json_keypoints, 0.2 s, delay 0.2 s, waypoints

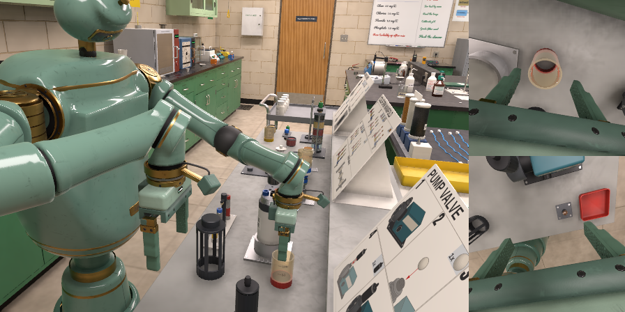R 360 -258 277, 0 1 -100, 0 -100 -1, 110. L 533 54 112, 0 0 -100, 2 -100 0, 78. Base. Camera 609 -786 645, -23 91 -33, 97 26 3
{"right": {"points": [359.7, -258.7, 397.1, 359.9, -193.1, 277.4, 360.0, -323.1, 276.7]}, "left": {"points": [533.7, 53.2, 231.7, 534.4, 4.4, 111.6, 532.5, 102.7, 111.8]}, "base": [0.0, 0.0, 0.000]}

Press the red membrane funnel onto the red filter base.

{"right": {"points": [360.0, -257.8, 397.0, 360.0, -192.8, 277.0, 360.0, -322.8, 277.0]}, "left": {"points": [531.7, 56.6, 189.1, 532.7, 7.6, 69.0, 531.3, 105.9, 69.2]}, "base": [0.0, 0.7, -0.001]}
